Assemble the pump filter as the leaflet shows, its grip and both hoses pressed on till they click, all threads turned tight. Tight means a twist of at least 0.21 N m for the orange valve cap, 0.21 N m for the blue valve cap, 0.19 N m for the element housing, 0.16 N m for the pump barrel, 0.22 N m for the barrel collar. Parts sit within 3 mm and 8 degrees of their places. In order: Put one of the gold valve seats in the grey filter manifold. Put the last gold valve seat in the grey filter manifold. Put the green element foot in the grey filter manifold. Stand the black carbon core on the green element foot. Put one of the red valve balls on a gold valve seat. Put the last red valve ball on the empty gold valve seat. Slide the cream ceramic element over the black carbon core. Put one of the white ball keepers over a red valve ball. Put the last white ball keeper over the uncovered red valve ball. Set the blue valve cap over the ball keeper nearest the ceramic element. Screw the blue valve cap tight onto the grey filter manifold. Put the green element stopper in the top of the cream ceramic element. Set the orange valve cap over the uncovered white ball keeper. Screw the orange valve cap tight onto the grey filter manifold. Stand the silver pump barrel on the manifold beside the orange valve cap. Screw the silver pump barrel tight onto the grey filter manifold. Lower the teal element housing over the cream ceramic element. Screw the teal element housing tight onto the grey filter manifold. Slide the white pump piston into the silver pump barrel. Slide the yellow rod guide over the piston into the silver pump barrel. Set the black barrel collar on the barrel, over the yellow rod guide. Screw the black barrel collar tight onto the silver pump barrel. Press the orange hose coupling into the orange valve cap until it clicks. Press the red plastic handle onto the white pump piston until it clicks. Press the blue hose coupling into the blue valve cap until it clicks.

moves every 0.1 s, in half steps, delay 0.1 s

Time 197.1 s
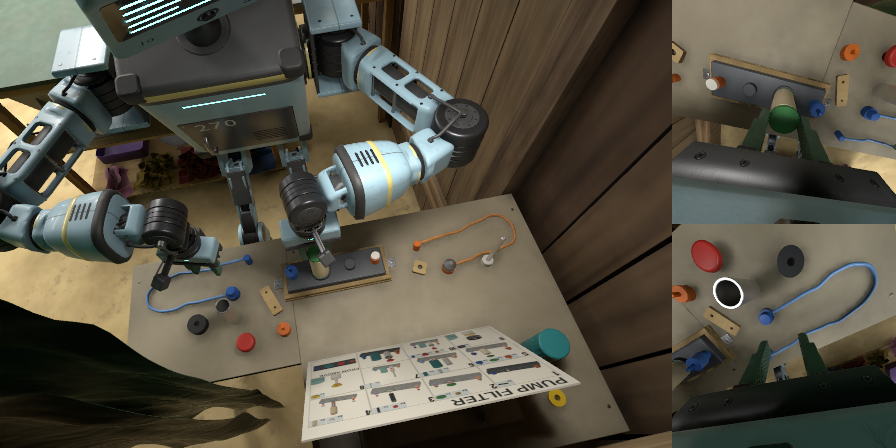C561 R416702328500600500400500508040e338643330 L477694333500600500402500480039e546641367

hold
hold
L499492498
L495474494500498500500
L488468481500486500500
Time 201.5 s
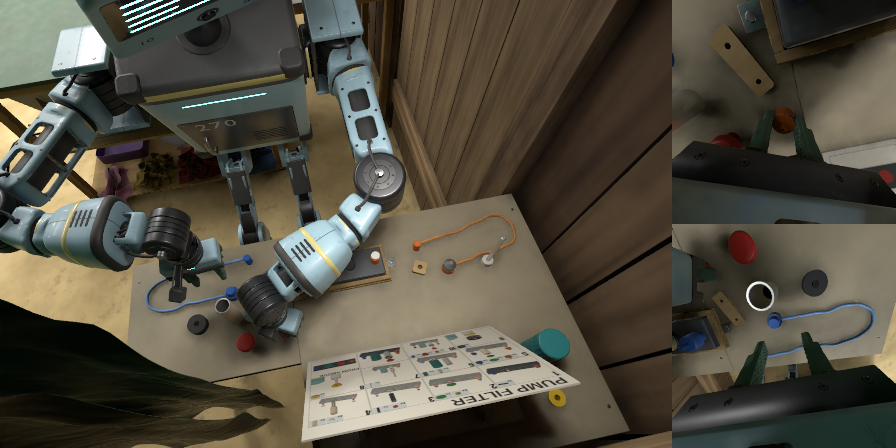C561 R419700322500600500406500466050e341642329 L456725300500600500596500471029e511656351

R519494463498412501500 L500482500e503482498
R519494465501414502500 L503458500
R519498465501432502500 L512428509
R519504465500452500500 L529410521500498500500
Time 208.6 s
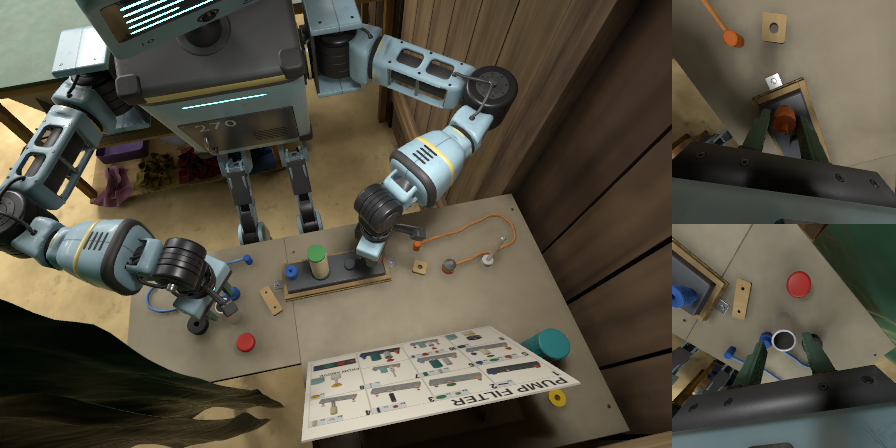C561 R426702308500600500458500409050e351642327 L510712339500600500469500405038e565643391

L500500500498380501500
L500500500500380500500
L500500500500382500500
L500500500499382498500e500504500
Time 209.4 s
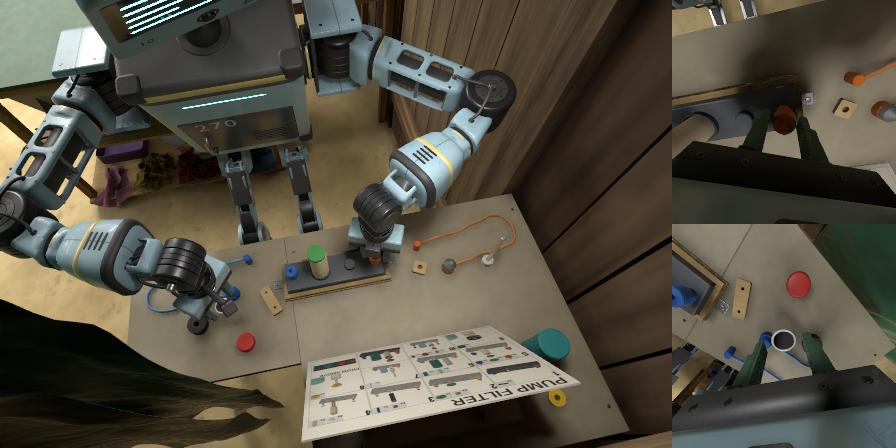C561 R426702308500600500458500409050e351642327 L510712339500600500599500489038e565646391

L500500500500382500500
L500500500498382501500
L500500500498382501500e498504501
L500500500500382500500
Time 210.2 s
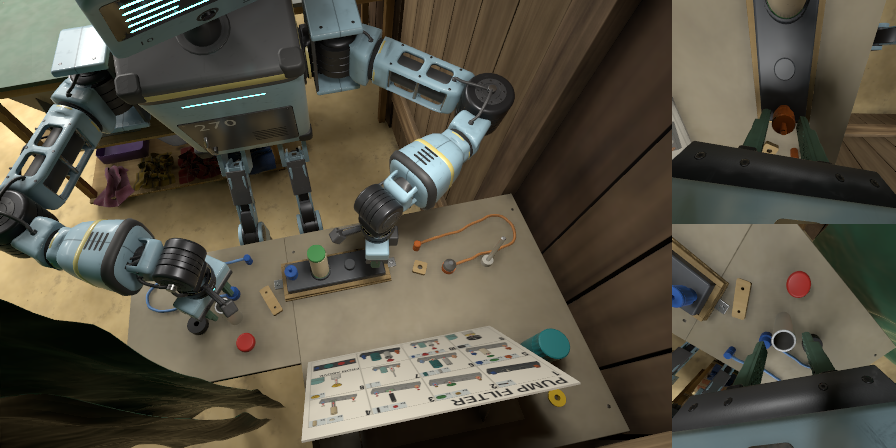C561 R426702308500600500458500409050e351642327 L510712339500600500492500600031e565648392

L500500500502546499500
L500500500502594499500
L500500500500616500500
L500500500500618500500e500490500
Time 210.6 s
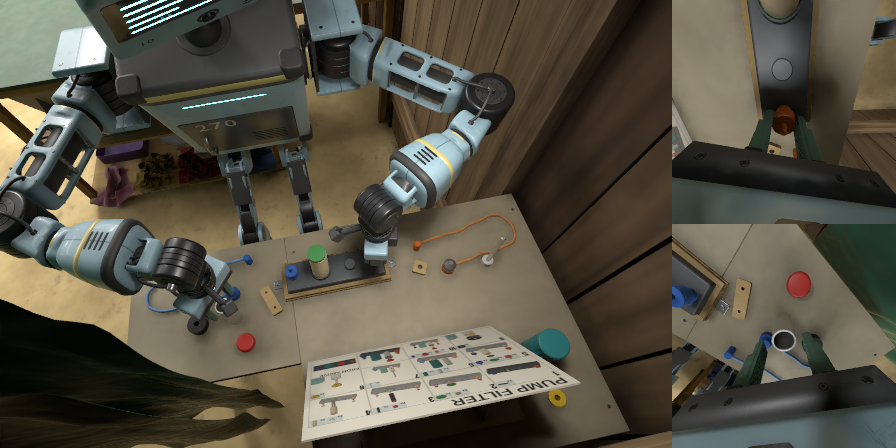C561 R426702308500600500458500409050e351642327 L510712339500600500518500598029e565648392

L500500500502618499500
L500500500502618499500
L500500500502620499500
L500500500502620499500e499492496
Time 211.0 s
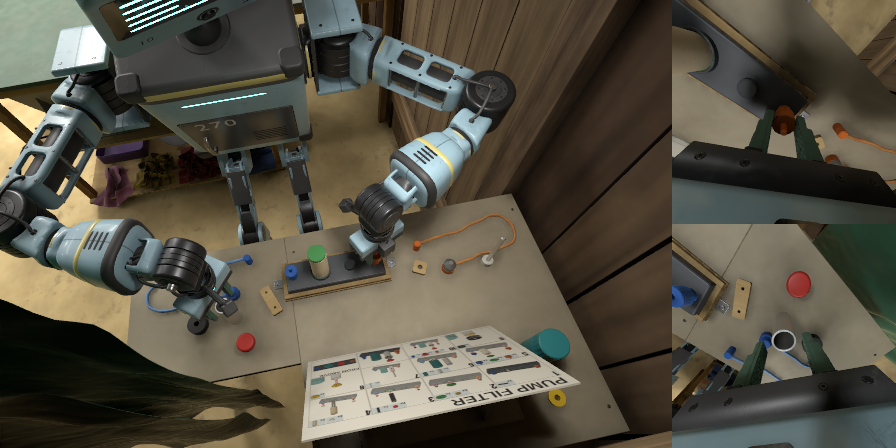C561 R426702308500600500458500409050e351642327 L510713339500600500587500549029e565647392

L500500500502618499500
L500500500500618497500
L500500500500620497500
L500500500500620497500e496492495
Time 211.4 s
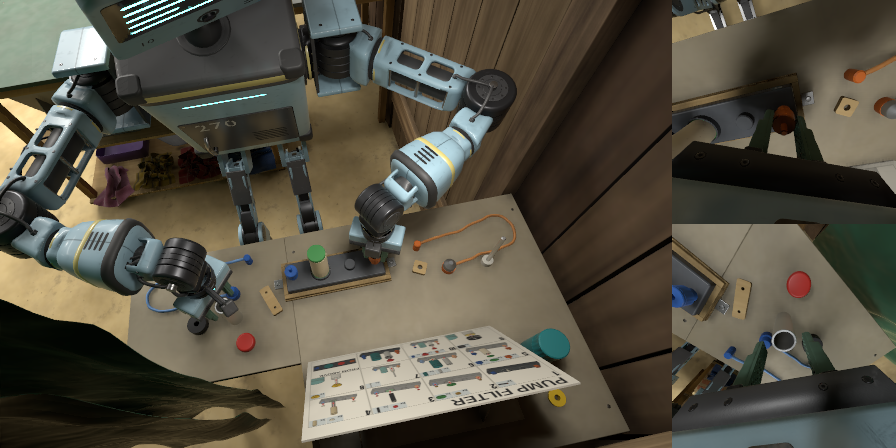C561 R426702308500600500458500409050e351642327 L510713339499600500593500463029e565646392

L500500500500618497500
L500500500500618497500
R500502500 L500500500502618499500e500492497
L500500500502620499500
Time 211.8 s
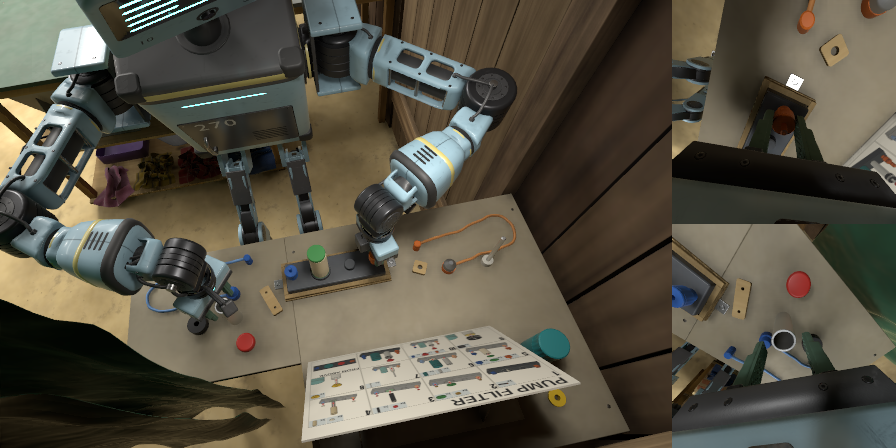C561 R426702308500600500458500409050e351642327 L510713339500600500530500405029e565645391

L500500500502620499500
L500500500502618499500
L500500500502618499500e498494497
L500500500502618499500
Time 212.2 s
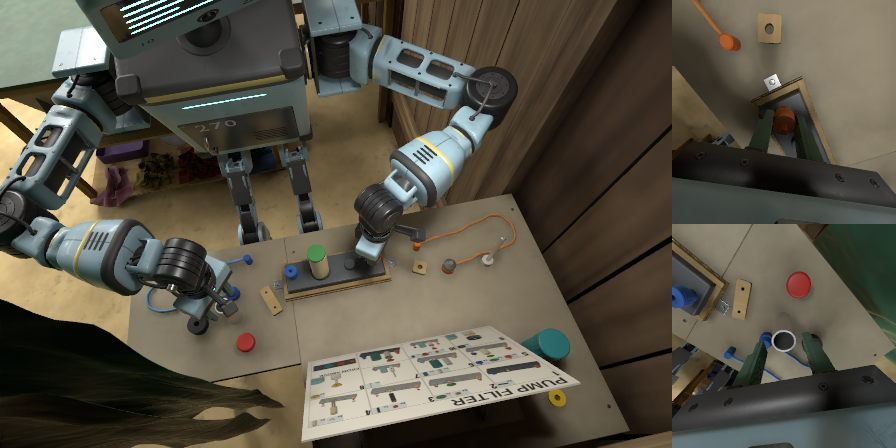C561 R426702308500600500458500409050e351642327 L510713339500600499445499417029e565644391

L500500500502620499500
L501500502502620499500e498494497
L501500502502618496500
L500500500500610497500
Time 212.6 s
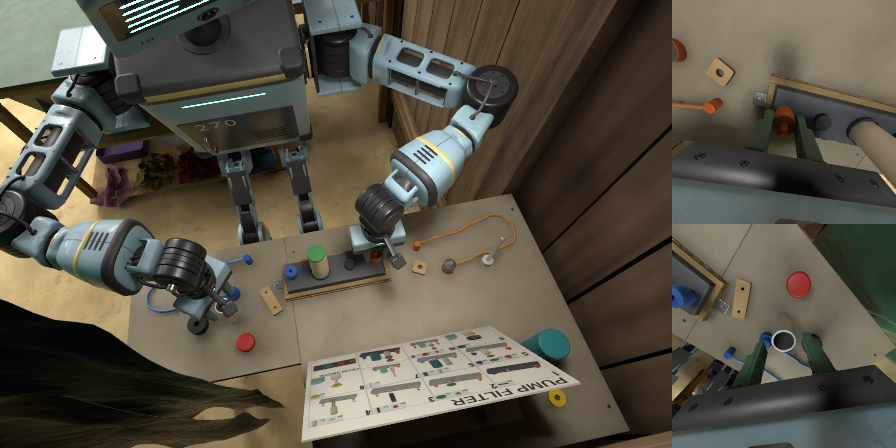C561 R426702308500600500458500409050e351642327 L510713339499600500400499490029e565643391

L500500500502570499500
L500500500500526497500
hold
hold
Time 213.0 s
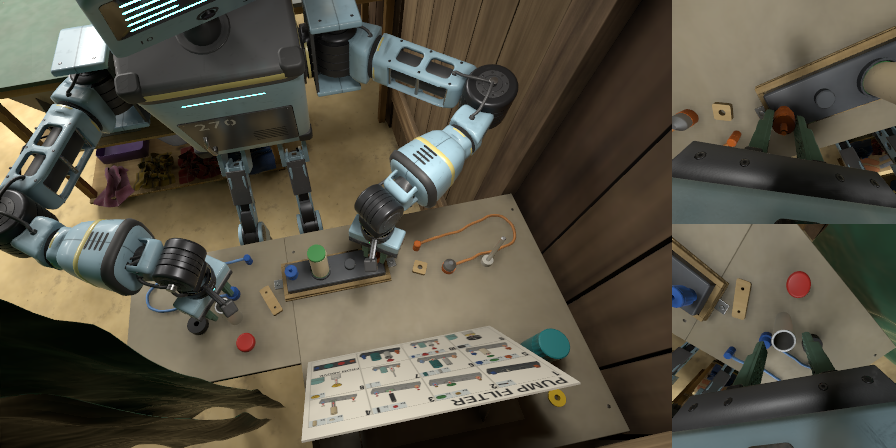C561 R426702308500600500458500409050e351642327 L510713339499600500409499542029e565642391

L500500500500500500510
L500500500500490500509
L502500499499448498500e502492499
L500500500499406498500
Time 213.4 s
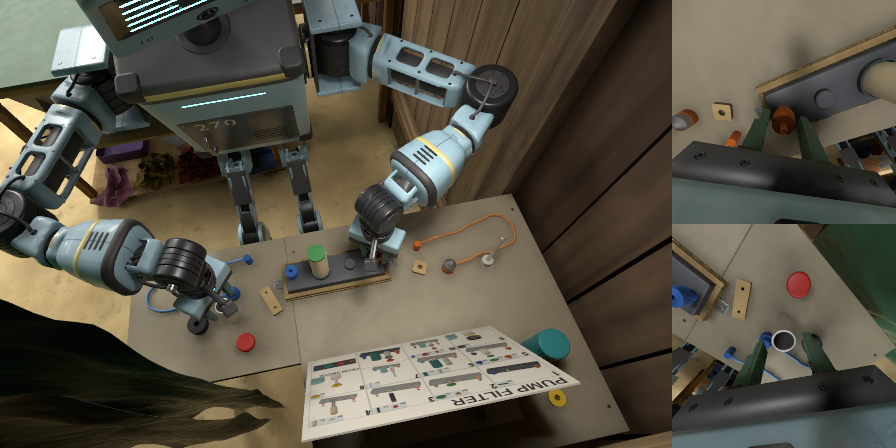C561 R426702308500600500458500409050e351642327 L510713339499600500408499540038e565642391

L500498500500386500500
L500498500498382501500
L500502500498380501500e502502503
L500502500498382501500
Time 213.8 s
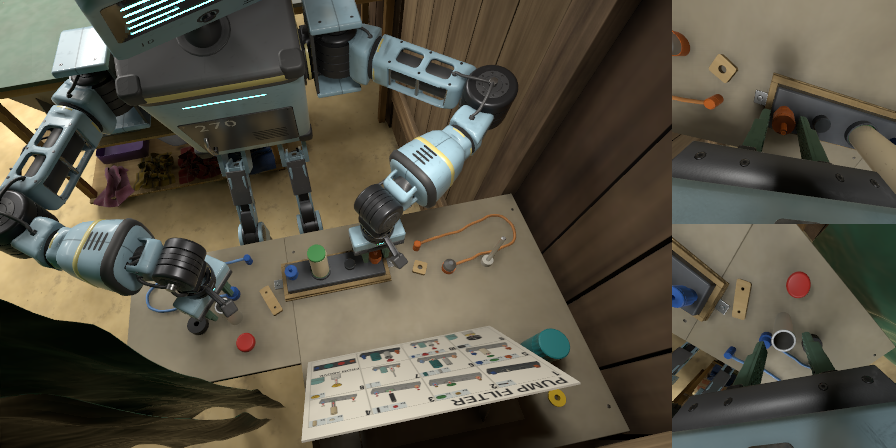C561 R426702308500600500458500409050e351642327 L510713339500600500407500464038e565643391

L500500500500382500500
L500500500500380500500
L500500500498380501500e498504501
L500500500498382501500
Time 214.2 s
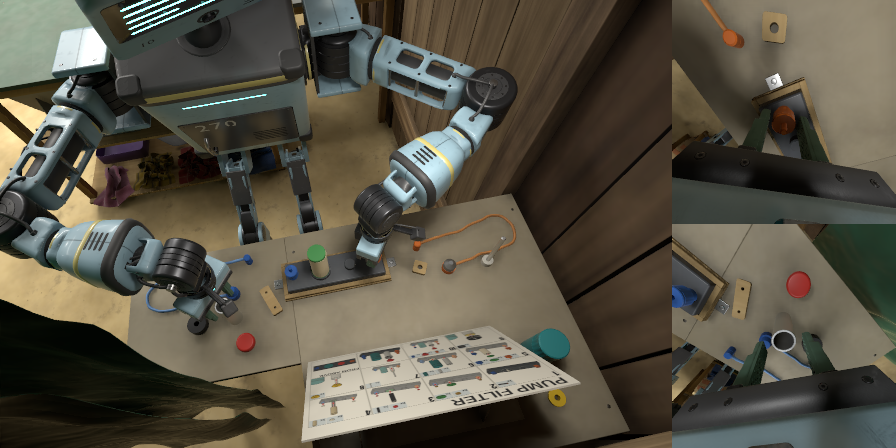C561 R426702308500600500458500409050e351642327 L510713339500600500469500405038e565644391

L500500500498382501500
L500502500500382500500e502500499
L500500500500380500500
L500498500498380501500
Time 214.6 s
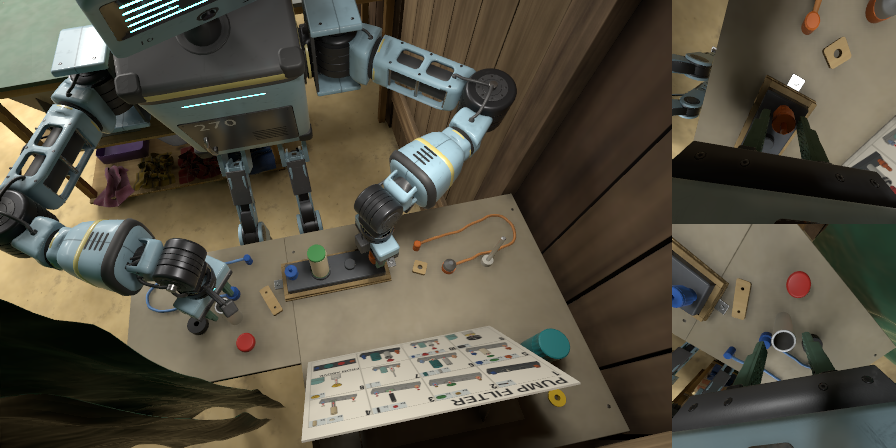C561 R426702308500600500458500409050e351642327 L510713339500600500554500416038e565645391

L500498500497382500500
L500500500500382500500e500502500
L500500500500380500500
L500500500498380501500
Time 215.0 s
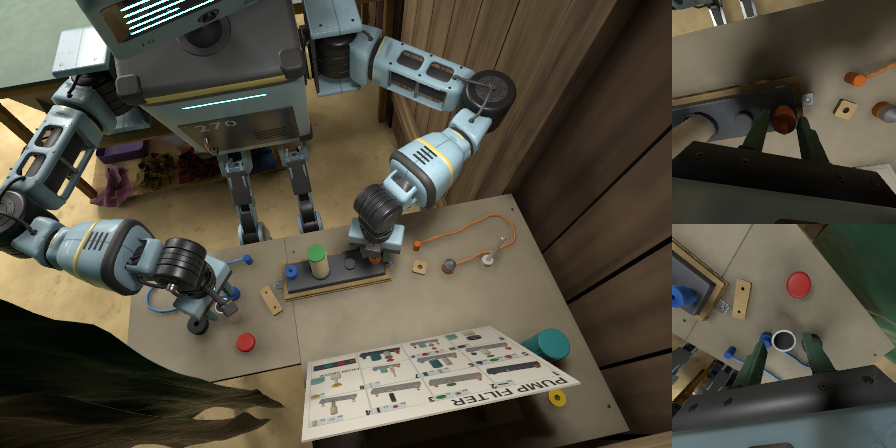C561 R426702308500600500458500409050e351642327 L510713339500600500599500489038e565646391

L498502501498382501500e498506501
L500500500500382500500
L500500500500382500500
L500502500500382500500e500504500
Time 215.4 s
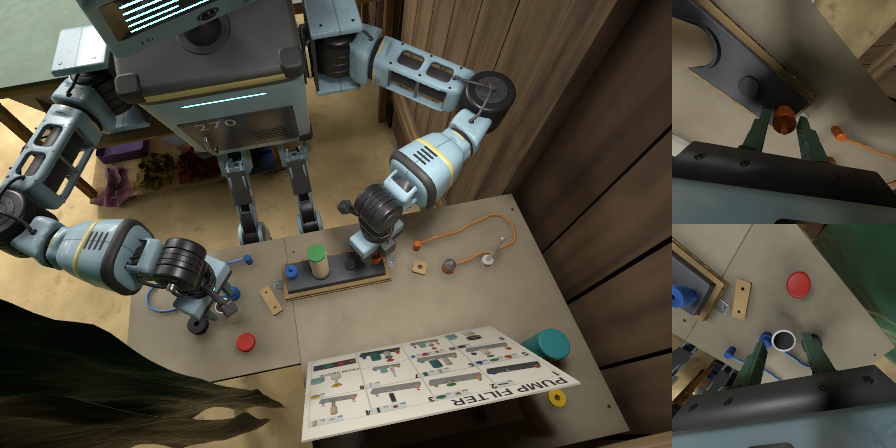C561 R426702308500600500458499409050e351642327 L510713339500600500571500570038e565647391

L500500500498382501500
L499498498497388500482
L500500500500430500500
L500500500500486500500
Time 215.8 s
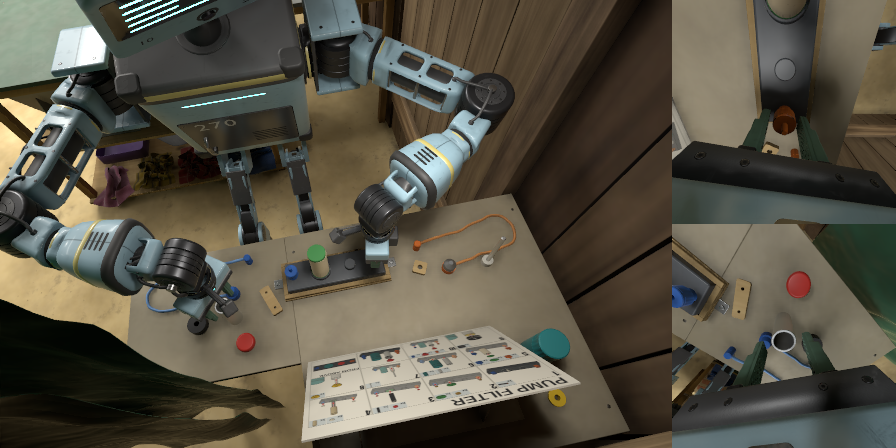C561 R426702308500600500458500409050e351642327 L510713339500600500493500600034e565648392

L500500500500546500500e502490499
L500502500502594499500
L500502500502616499500
L500502500502620499500
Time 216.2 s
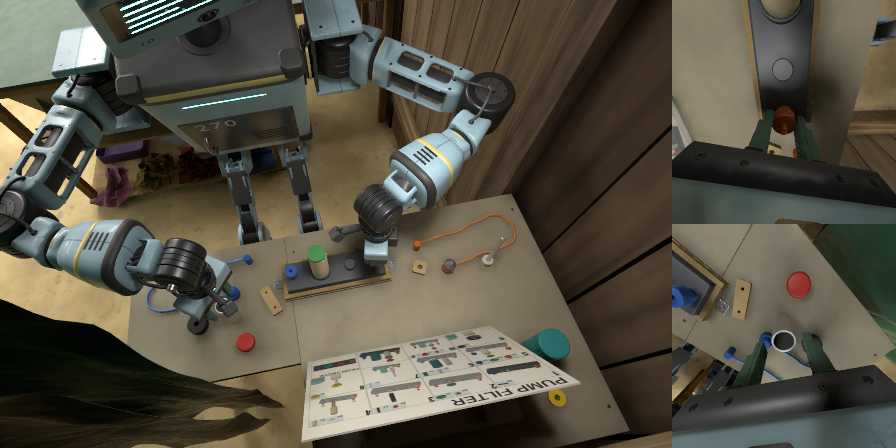C561 R426702308500600500458500409050e351642327 L510713339500600500518500598029e565647392

L500502500502618499500e499494498
L500502500502618499500
L500502500503618498500
L500502500503620498500e498492494
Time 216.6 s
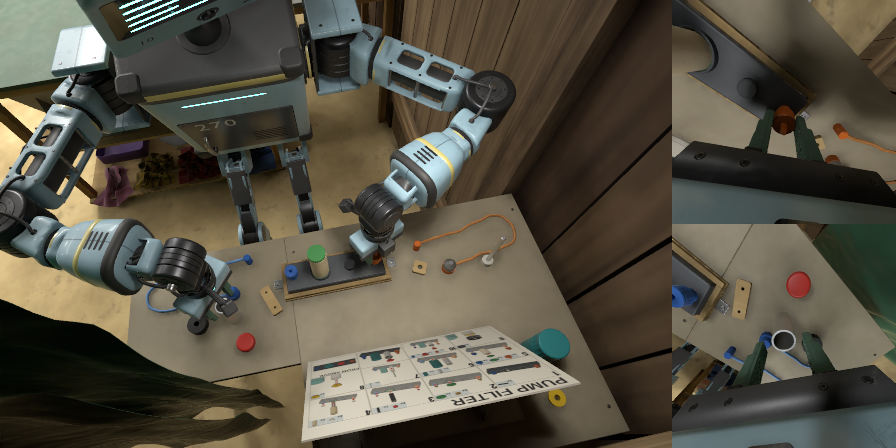C561 R426702308500600500458499409050e351642327 L510713339500600499587501549029e565647392

L500500500502620499500
L500500500502618499500
L500500500502620499500
L500500500500620497500e499492496
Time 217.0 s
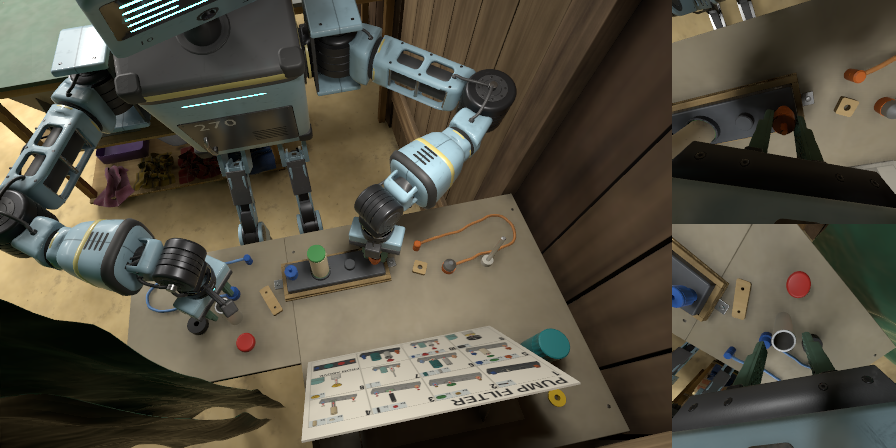C561 R426702308500600500458500409050e351642327 L510713339500600500593500463029e565646391

L500500500500618500500
L500500500502618499500
L500500500502620499500e498494497
L500500500500620500500
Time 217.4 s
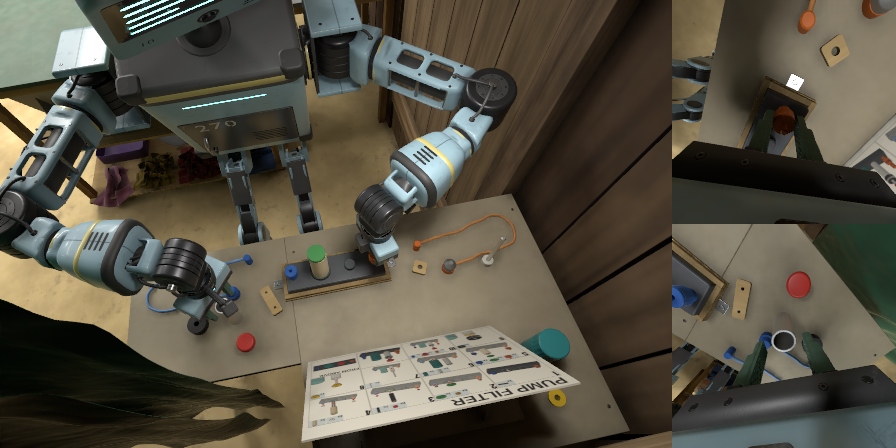C561 R426702308500600500458500409050e351642327 L510713339500600500530500405029e565645391

L500500500502618499500
L500500500502618499500e500490497
L500500500502620499500
L500500500502618499500
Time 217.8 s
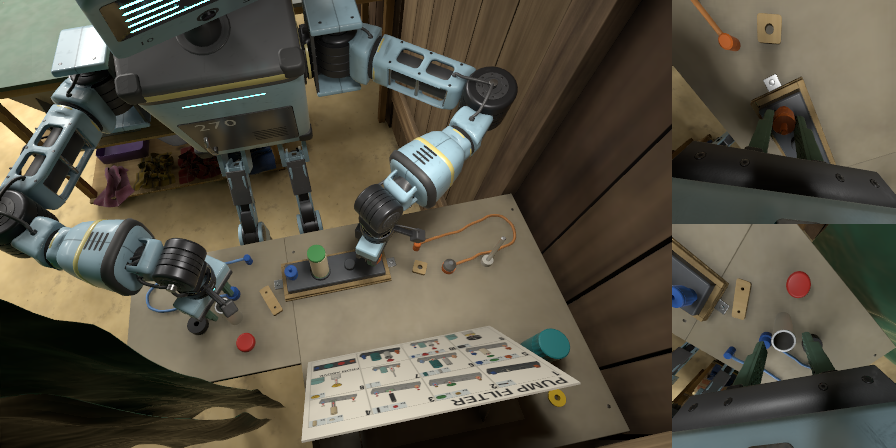C561 R426702308500600500458500409050e351642327 L510713339500600499445499417029e565643391

L500500500502618499500
L500500500503618498500e496496495
L501500502503618498500
L501500502500610497500
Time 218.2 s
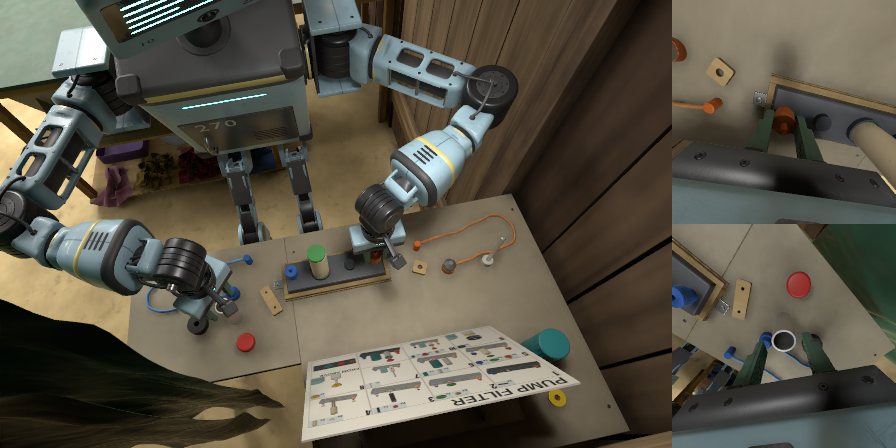C561 R426702308500600500458500409050e351642327 L510713339499600500401499490029e565643391

L501502502500568497500e499494496
L500500500499526498500
hold
hold
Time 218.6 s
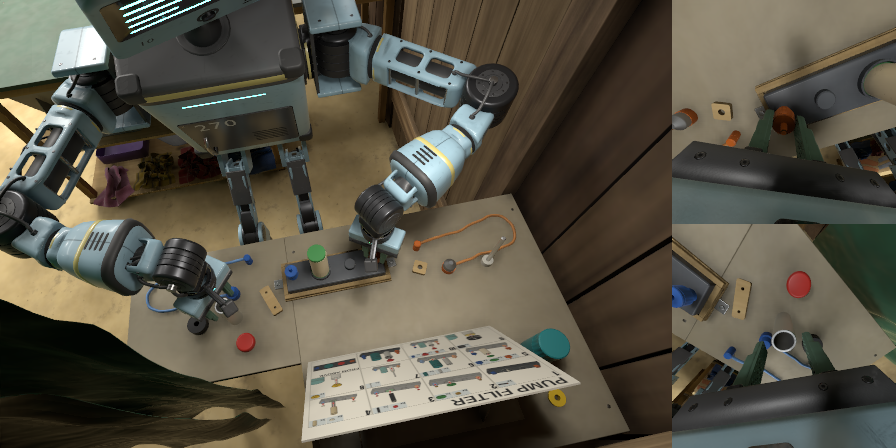C561 R426702308500600500458500409050e351642327 L510713339499600500409499541029e565642391

L500500500500498500510
L500500500500490500509
L500500500499450498500
L502500499499408498500
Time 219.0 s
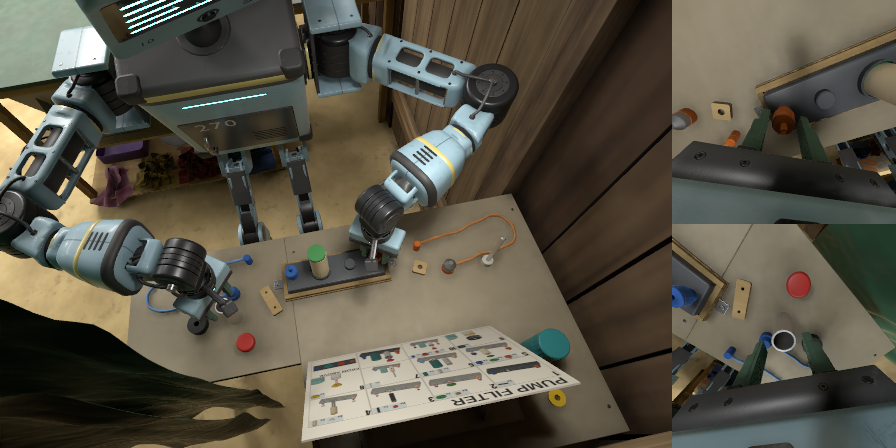C561 R426702308500600500458500409050e351642327 L510713339499600500408499539038e565642391

L500500500500388500500e500502500
L500500500498384501500
L500500500498386501500
L500502500500386500500e500502500
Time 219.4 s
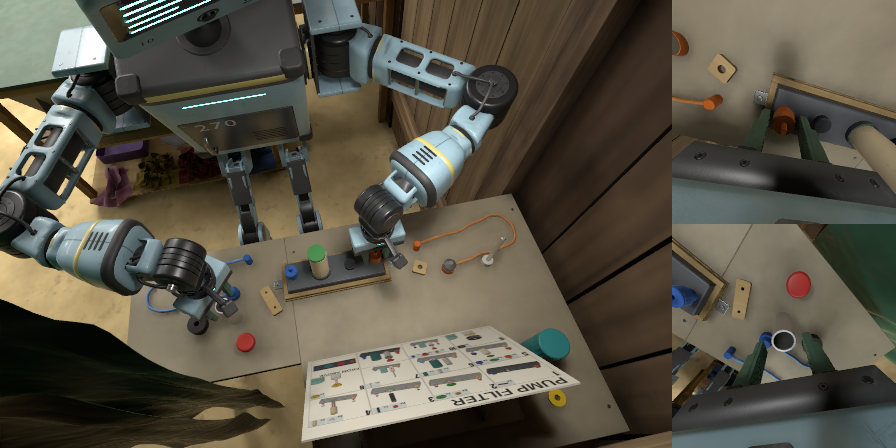C561 R426702308500600500458500409050e351642327 L510713339500600500407500464038e565643391

L502500499500384500500
L500500500497384500500
L500502500498384501500
L500500500498384501500e500502500
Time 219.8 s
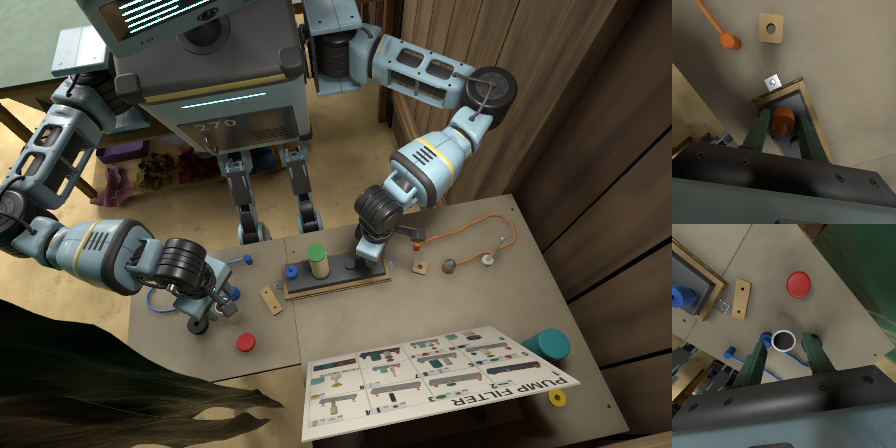C561 R426702308500600500458500409050e351642327 L510713339500600500466500406038e565644391

L500500500500384500500
L498498501500386500500
L500500500498386501500e501502502
L500500500498384501500
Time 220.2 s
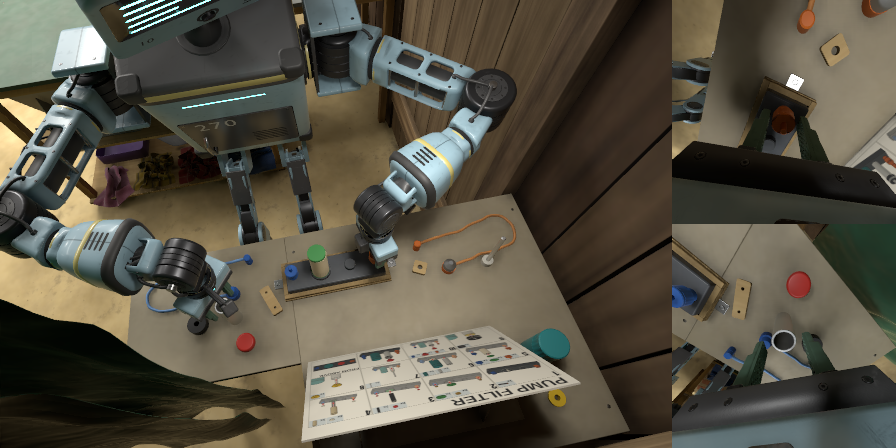C561 R426702308500600500458500409050e351642327 L510713339500600500549500413038e565645391

L500500500498384501500
L500500500500384500500
L500500500500384500500e499502498
L500500500500394500482
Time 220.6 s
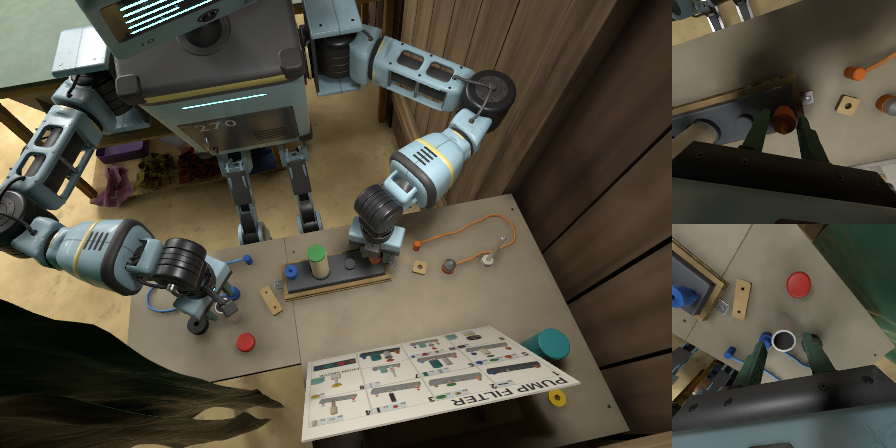C561 R426702308500600500458500409050e351642327 L510713339500600500598500481038e565646391

L500500500500434500500
L500500500500484500500
L500500500500546500500
L500500500500592500500e500492500
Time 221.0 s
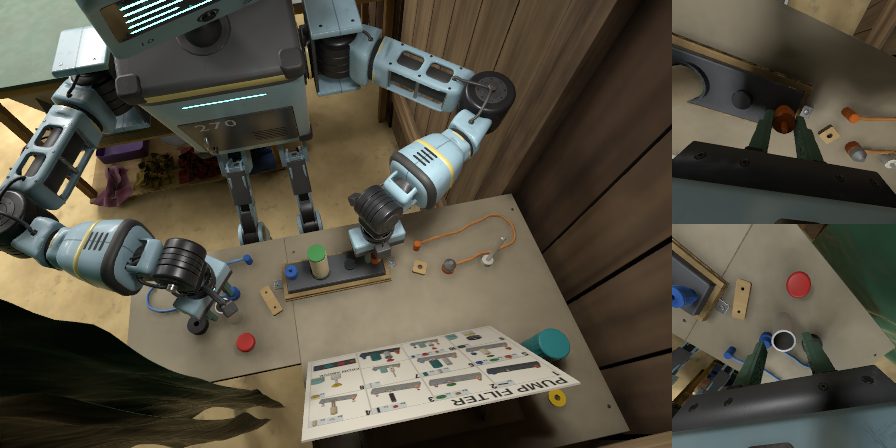C561 R426702308500600500458500409050e351642327 L510713339500600501596500529029e565647391

L500502500500612500500
L500502500500616500500
L500502500502614499500
L500502500502614499500e500492497
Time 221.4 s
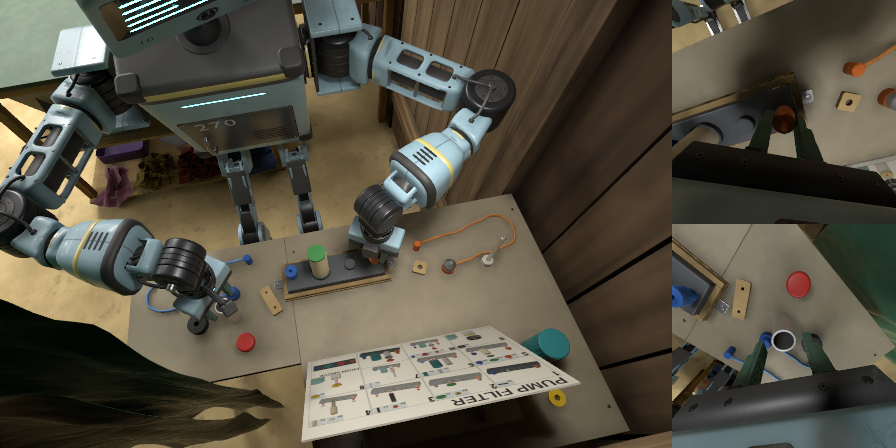C561 R426702308500600500458500409050e351642327 L510713339500600500589500455029e565646391

L502502499502616499500
L502500499502616499500
L502502499502616499500
L500502500502616499500e499494498
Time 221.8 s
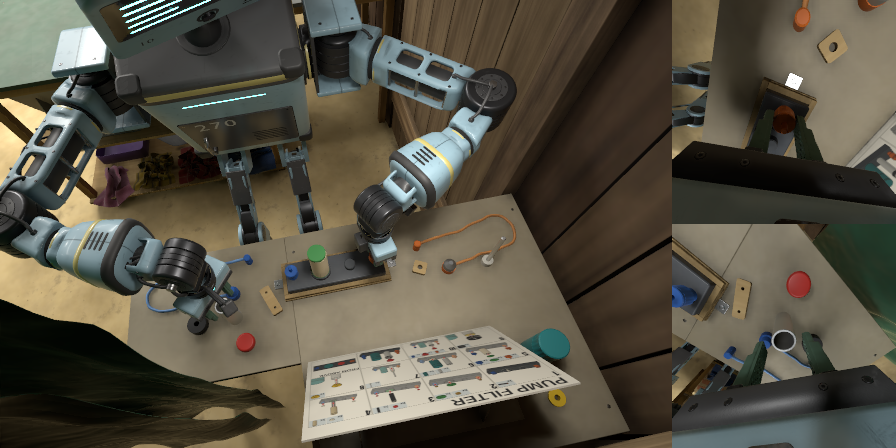C561 R426702308500600500458500409050e351642327 L510713339500600500525500403029e565645391

L501502502502616499500
L500502500502616499500
L500502500502614499500e500492497
L500502500502616499500
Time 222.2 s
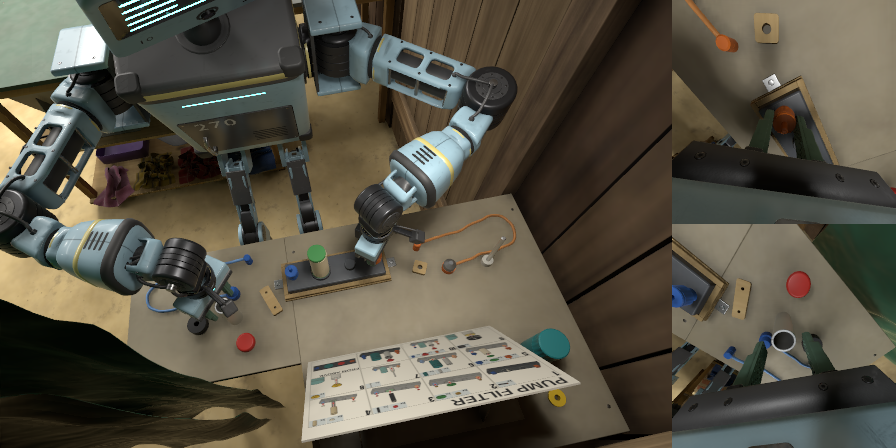C561 R426702308500600500458500409050e351642327 L510713339500600499442499418029e565644391

L500502500502616499500
L500500500502616499500
L500500500503616498500e499490496
L500500500502608496510
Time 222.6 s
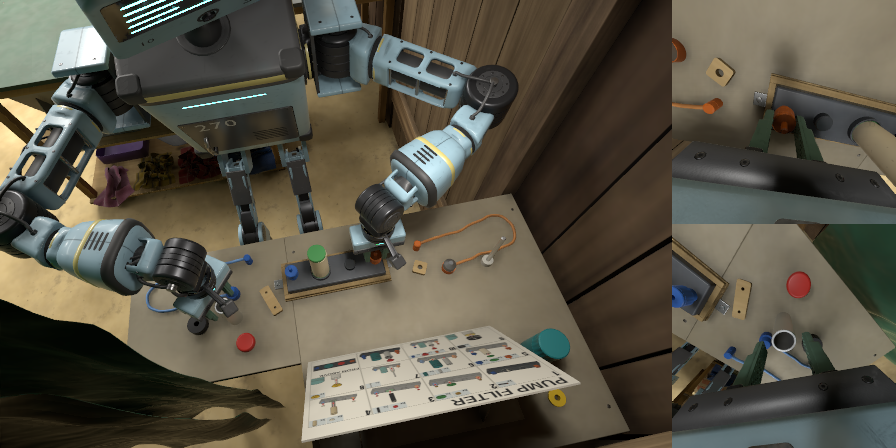C561 R426702308500600500458500409050e351642327 L510713339499600499400499491029e565643391

L499500498500566497509
L499500498500516500500
L500500500500458500500
L501500502500414500500
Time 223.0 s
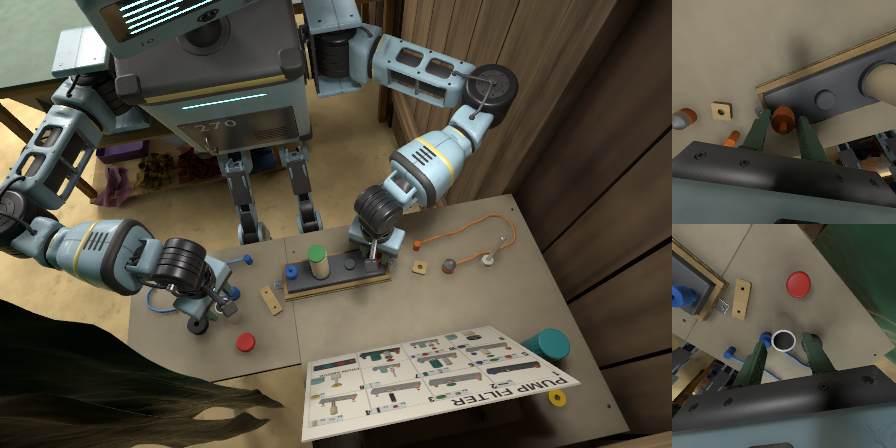C561 R426702308500600500458500409050e351642327 L510713339499600500408499539038e565642390

L500500500500394500500e500500500
L500500500499390498500
L500500500497390500500
L500502500498392501500
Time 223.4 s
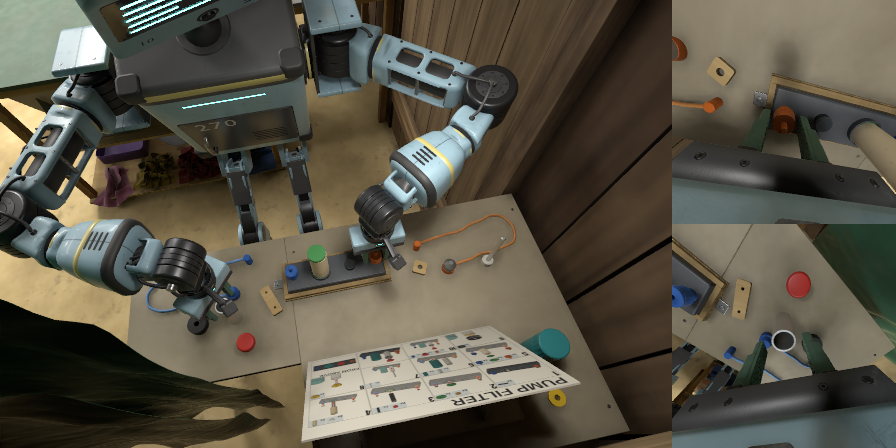C561 R426702308500600500458500409050e351642327 L510713339500600500405500469038e565642390

L502500499498392501500e500500500
L500500500500390500500
L500500500498390501500
L500500500498392501500
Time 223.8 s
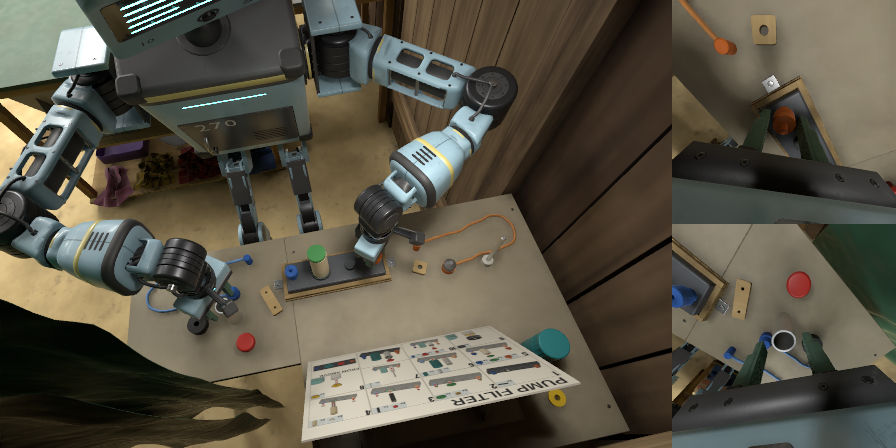C561 R426702308500600500458500409050e351642327 L510713339500600500458500409038e565643391

L500500500498392501500e501500502
L500500500500398500483
L500500500500436500500
L500500500500486500500
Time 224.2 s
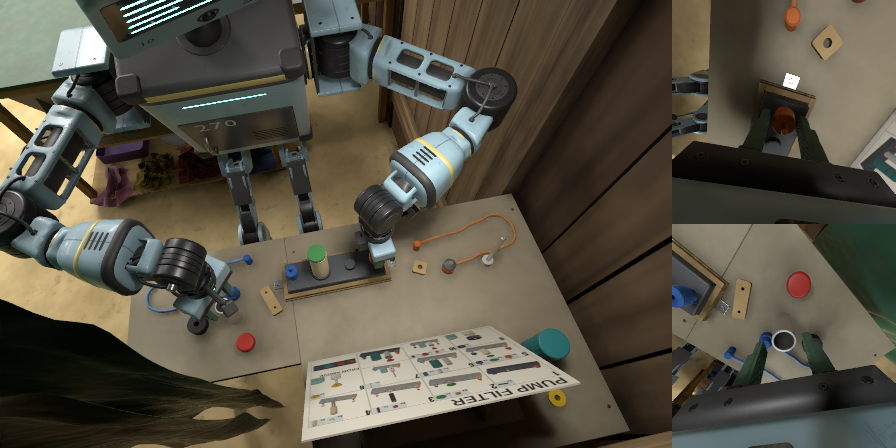C561 R426702308500600500458500409050e351642327 L510713339500600500535500406031e565644391

L500500500500542500500
L500500500500584500500
L500502500500602500500e499492498
L500500500502602499490
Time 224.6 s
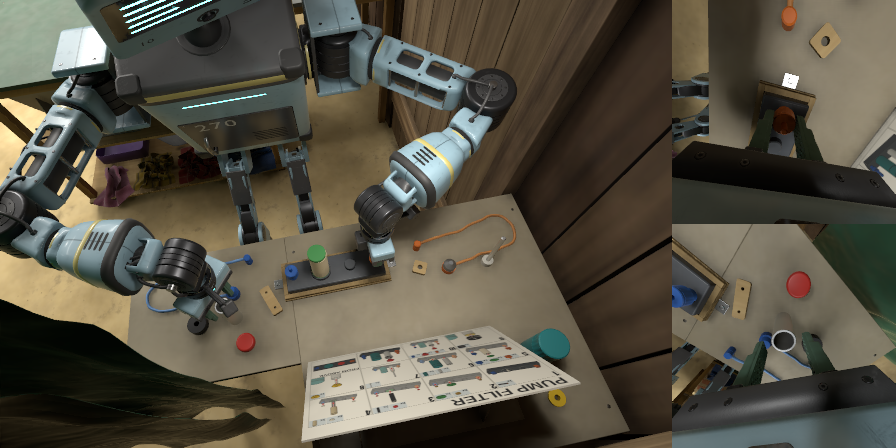C561 R426702308500600500458500409050e351642327 L510713339500600500514500401029e565645391

L500500500502590499500
L500500500502578499500
L500500500502572499500
L500500500502570499500
